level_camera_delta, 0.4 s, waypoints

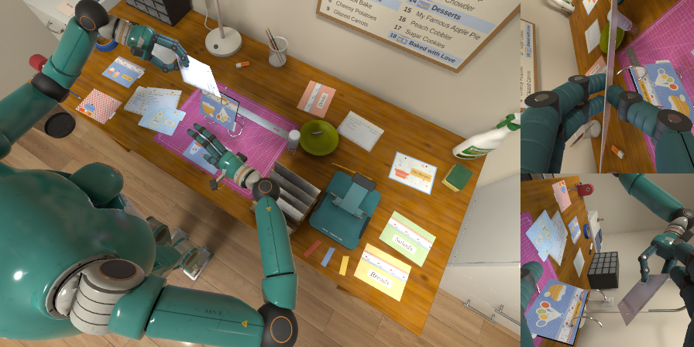R -176 651 326, -78 11 62, -3 -99 13, 120, tips 0 -69 146, 12 68 147, -12 68 147. L -236 587 563, 82 56 -12, -56 74 -37, 0, tips 0 7 145, 12 -6 146, -12 -6 147. Base. Camera 948, -1 94 35, 100 1 0

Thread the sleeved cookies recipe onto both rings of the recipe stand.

R499506501497522499501t500500500i500500500m500500500 L525493538497473526501t500486492i500512494m500513494 B500500500
